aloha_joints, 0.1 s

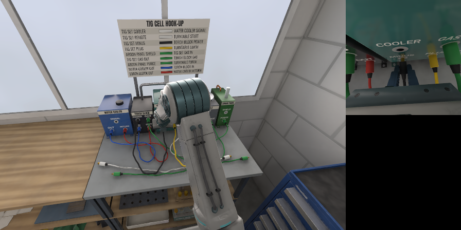R joints -13 33 -5 104 -16 13 28, 672 74 55, 51 -3 -86, -6 -100 0, 17. Torso joints 477. Base. Head -11 37. Camera 8 134 654, 79 -15 -60, -18 -98 0
[-0.226, 0.574, -0.088, 1.819, -0.286, 0.231, 0.483, 0.16, 0.477, 0.000, 0.000, 0.000, -0.185, 0.641]

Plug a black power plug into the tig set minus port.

[-0.215, 0.589, -0.078, 1.793, -0.284, 0.237, 0.475, 0.00, 0.477, 0.000, 0.000, 0.000, -0.184, 0.641]
